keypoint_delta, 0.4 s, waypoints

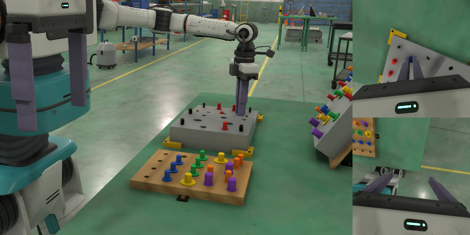R -176 169 586, 0 100 0, -27 0 -96, 128. L 227 364 1308, 0 100 1, 24 1 -97, 11. Base. Camera 413, 1 29 96, 100 -3 0

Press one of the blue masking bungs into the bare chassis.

R500499500 L500498500503501488497501511 B500500500
